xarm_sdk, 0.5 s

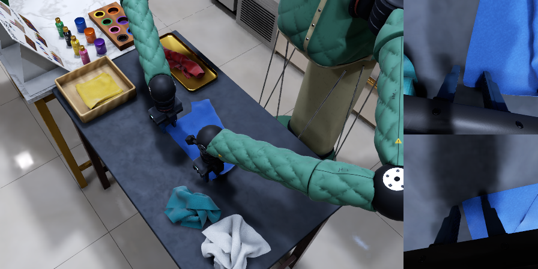R 674 -52 16, -3 0 -100, -99 -12 3, 35. L 646 199 16, -3 0 -100, -99 -11 3, 35. Base. Camera 992 712 1104, -30 -50 -81, -86 51 0
right.set_servo_cartesian([673.7, -51.9, 15.6, 178.4, 0.1, -83.2])
right.set_gripper_position(269)
left.set_servo_cartesian([645.6, 199.5, 15.9, 178.5, -0.1, -83.6])
left.set_gripper_position(267)
base.move(0.0, 0.0, 0.0)

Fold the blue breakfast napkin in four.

right.set_servo_cartesian([673.4, -51.5, 12.3, 178.4, 0.1, -83.2])
left.set_servo_cartesian([645.5, 199.2, 12.6, 178.5, -0.1, -83.5])
